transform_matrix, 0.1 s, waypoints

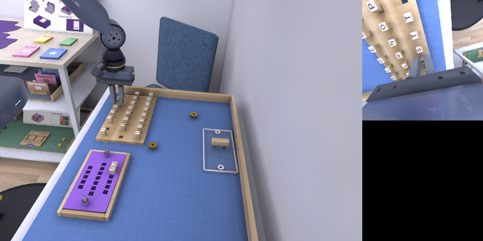R 442 199 47, -1 -1 -100, -100 -1 1, 13. Base. Camera 689 -509 518, -4 80 -60, 100 8 5
matrix: 0.006 -1.000 -0.006 0.442 -1.000 -0.006 -0.012 0.199 0.012 0.006 -1.000 0.047; gripper: 0.013
base: 0.000 0.000 0.000

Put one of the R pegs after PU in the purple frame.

matrix: 0.006 -1.000 -0.007 0.442 -1.000 -0.006 -0.001 0.199 0.001 0.007 -1.000 0.049; gripper: 0.000
base: 0.000 0.000 0.001
